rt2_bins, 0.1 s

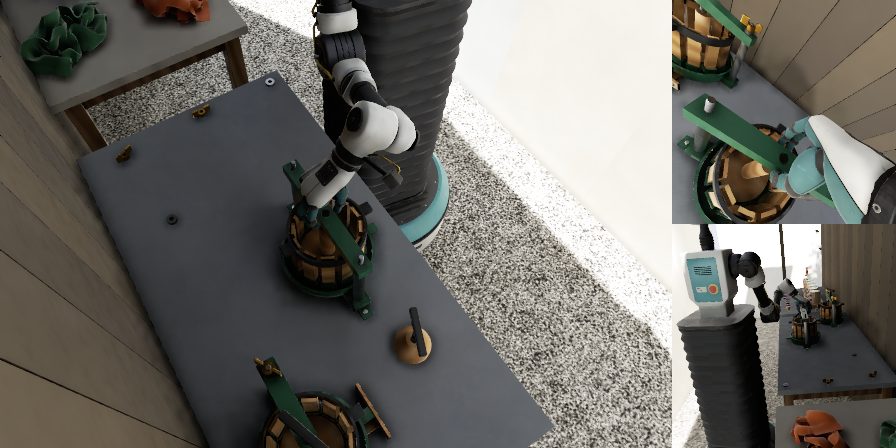R 482 -373 205, -1 0 -100, 18 -98 0, 37, tips 15 21 124, 24 73 125, 6 73 125, -10 43 56, -22 42 51. Base. Camera 976 -535 1104, -45 17 -87, 36 93 -1

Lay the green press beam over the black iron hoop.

0 128 128 128 128 128 128 133 128 128 128 128 127 128 128 127 128 128 128 130 128 128 129 128 128 128
